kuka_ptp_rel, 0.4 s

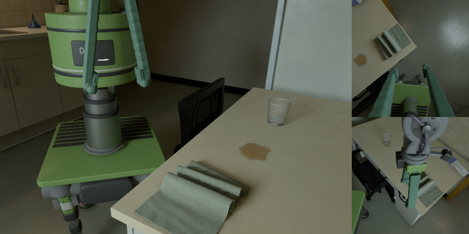R joints -7 41 98 0 42 -7, 648 67 996, -1 -1 -100, 25 -97 0, 95. Torso joints 103. Camera 1231 52 1157, -89 22 -39, 24 97 1

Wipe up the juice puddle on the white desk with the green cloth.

PTP_REL {A1 -5.23, A2 9.90, A3 -12.17, A4 -0.28, A5 2.43, A6 -4.47}
